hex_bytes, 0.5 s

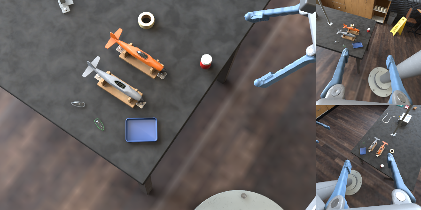R 191 746 358, -69 73 3, -9 -13 99, 119. L -79 911 19, 35 50 79, 91 0 -41, 124. Camera 1168, -1 95 31, 100 1 0

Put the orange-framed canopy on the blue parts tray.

806A1DCA86F97599E3B9D800800800800800800000
